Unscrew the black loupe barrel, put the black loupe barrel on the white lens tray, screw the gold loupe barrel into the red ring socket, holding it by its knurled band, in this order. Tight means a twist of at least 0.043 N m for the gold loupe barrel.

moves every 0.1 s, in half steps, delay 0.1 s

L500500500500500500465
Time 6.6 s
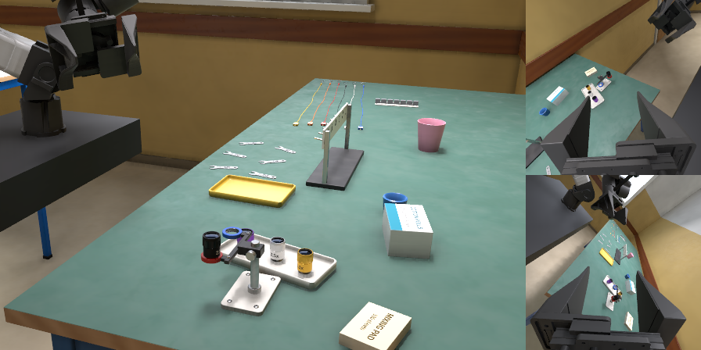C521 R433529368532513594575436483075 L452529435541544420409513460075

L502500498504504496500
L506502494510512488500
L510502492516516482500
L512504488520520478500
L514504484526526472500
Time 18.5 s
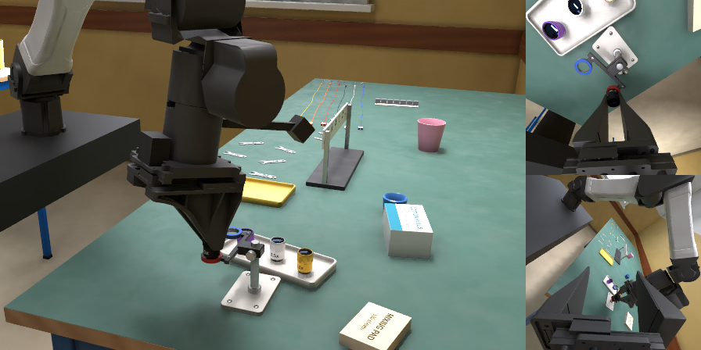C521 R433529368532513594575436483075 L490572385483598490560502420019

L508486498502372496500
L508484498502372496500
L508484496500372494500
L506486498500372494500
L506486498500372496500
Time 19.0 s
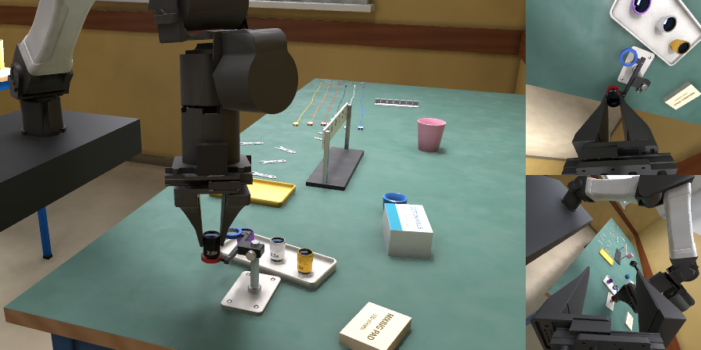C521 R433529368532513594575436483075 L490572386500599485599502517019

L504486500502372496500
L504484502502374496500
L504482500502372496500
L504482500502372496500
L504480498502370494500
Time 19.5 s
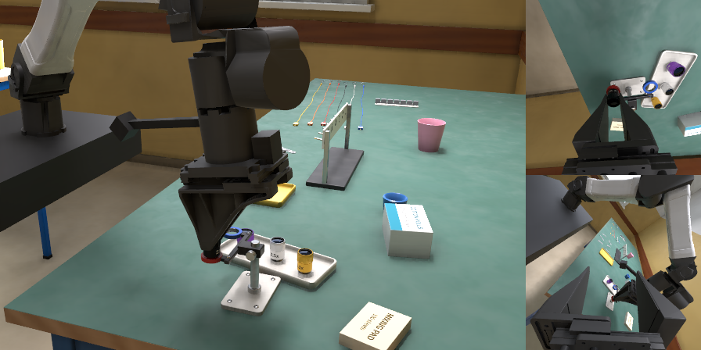C521 R433529368532513594575436483075 L489572386513599499521498598019

L504480498502370494500
L504482498502372496500
L504484498502376496500
L502484494502378496500
L500484494500402496500
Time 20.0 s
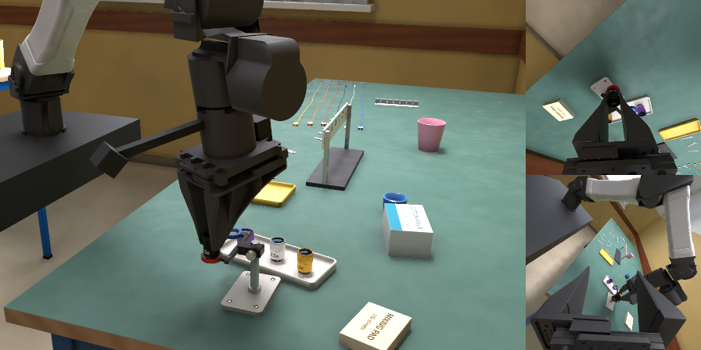C521 R433529368532513594575436483075 L488572386506599516423495564019

L506484498500446498500
L506486498498482498500
hold
hold
L504486500498500498511
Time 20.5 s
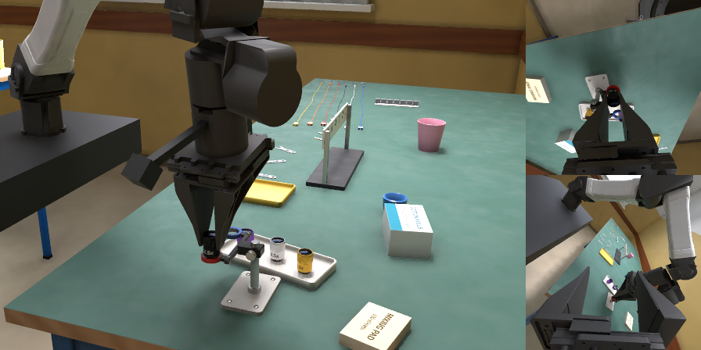C521 R433529368532513594575436483075 L489572386503598517410495544019

L502486498
hold
hold
L504492502498526498500
L508494502496572498500
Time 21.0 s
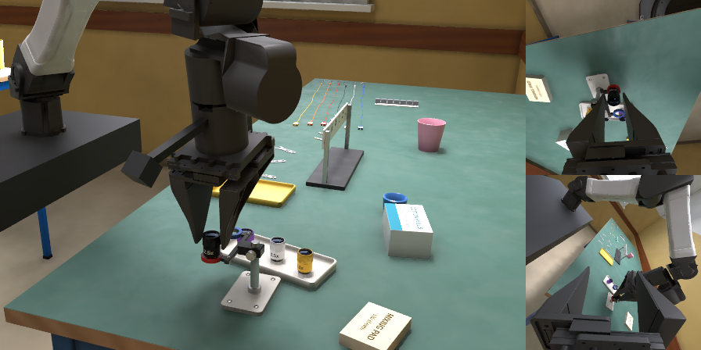C521 R433529368532513594575436483075 L489571386504599516413496549030

L506496500496610498500
L502496498494626500500
L502496498494630500500
L504496498494630500500
L504498498496628498500
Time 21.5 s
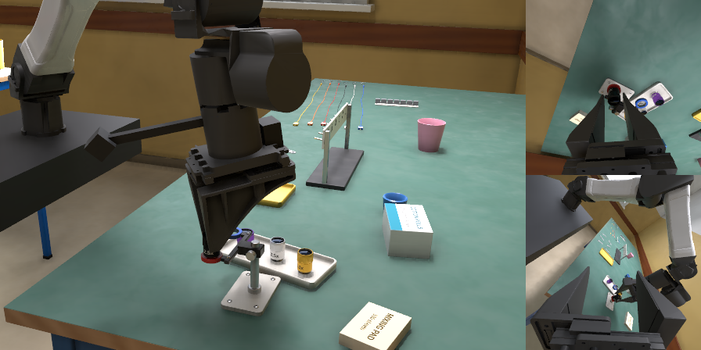C521 R433529368532513594575436483075 L489571386513599504486498599030

L502498496496628500500
L500500494494628500500
L500502494494628502500
L502502494494628502500
L500498496496628502500
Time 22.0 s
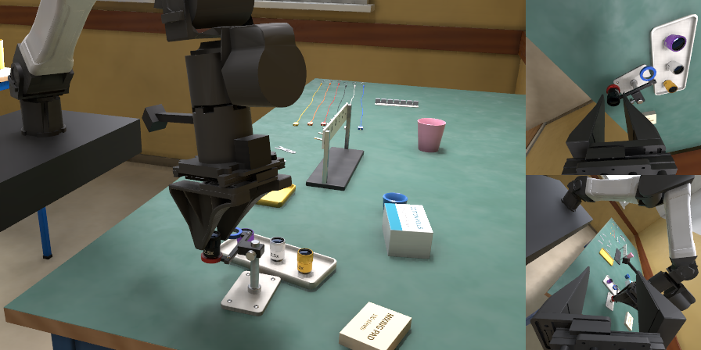C521 R433529368532513594575436483075 L489572385505599487587502549030

L498498496496628502500
L498498496494626502500
L498498496494626502500
L498496494494628500500
L496496496494626500500
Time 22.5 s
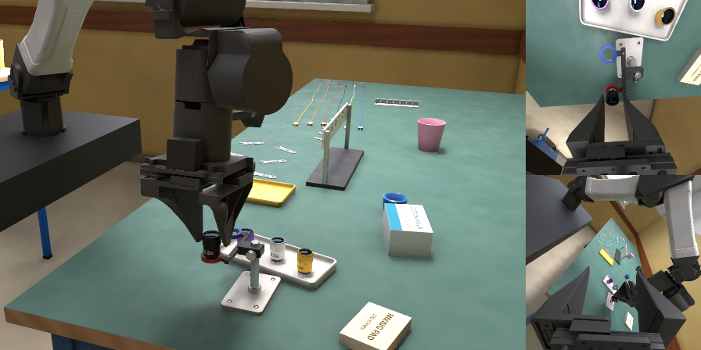C521 R433529368532513594575436483075 L490571385488598486583502445030

L498496498496624502500
L498496500498596502500
L498496496498552500500
L498498498498518500500
hold
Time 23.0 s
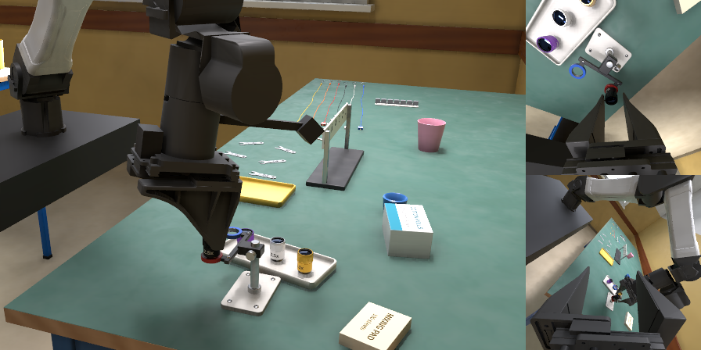C521 R433529368532513594575436483075 L490571384481598494533501406030

hold
L498500500502500500486
hold
hold
hold
L502498496498474498496
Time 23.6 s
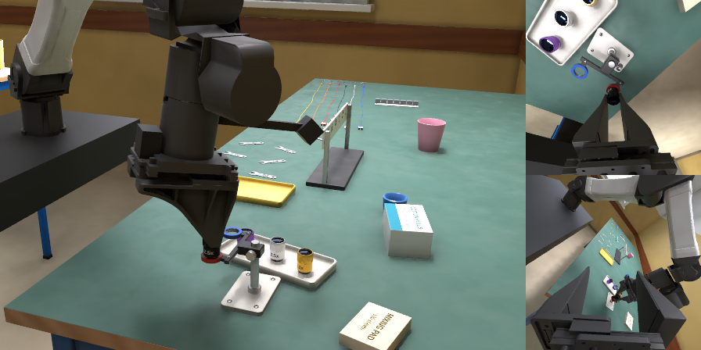C521 R433529368532513594575436483075 L489571385481598496533502406019

L502500496500428498500
L506502500502390498500
L510498502502374496500
L508496500502370496500
L508496500500372496500
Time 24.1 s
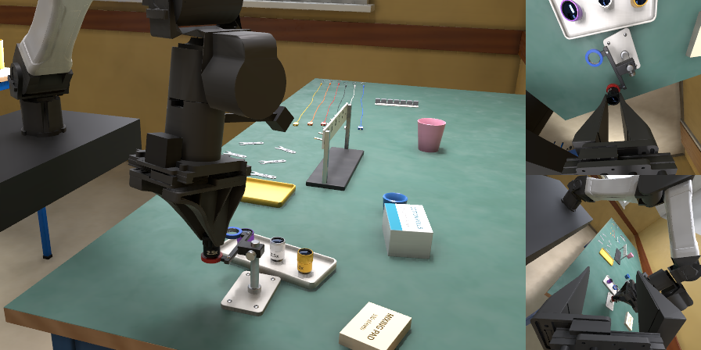C521 R433529368532513594575436483075 L490571385488598487582503443019

L508494498500374496500
L508496498502374496500
L506496500502372498500
L502494502502372498500
L502494502504372496500
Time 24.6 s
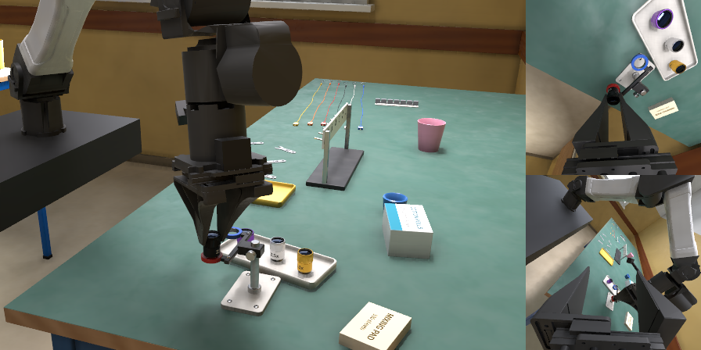C521 R433529368532513594575436483075 L490571386507599488582501557019

L502494502504372496500
L504490502502370496500
L504488500502372496500
L504488498502372496500
L504488498502372496500
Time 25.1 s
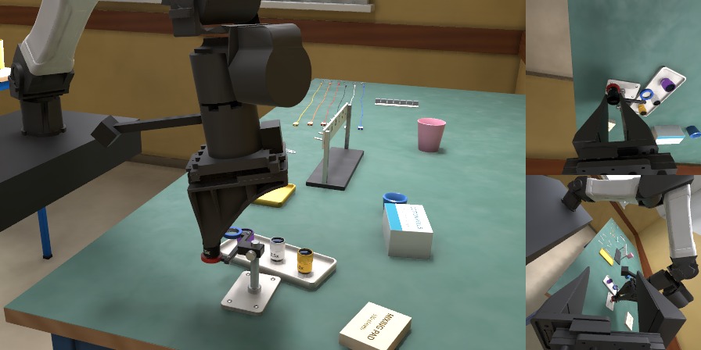C521 R433529368532513594575436483075 L489571386513599505487497599019

L502488496502374496500
L500490494502376496500
L500490494500402498500
L504492496500446498500
hold
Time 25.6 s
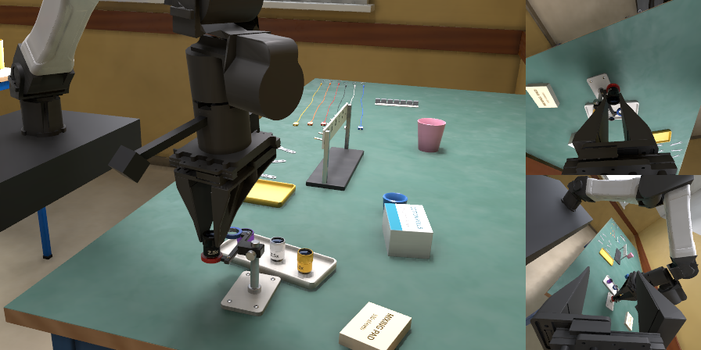C521 R433529368532513594575436483075 L488571386504599517414495551019

hold
L504492496498500498511
hold
L504492498498498498500
hold
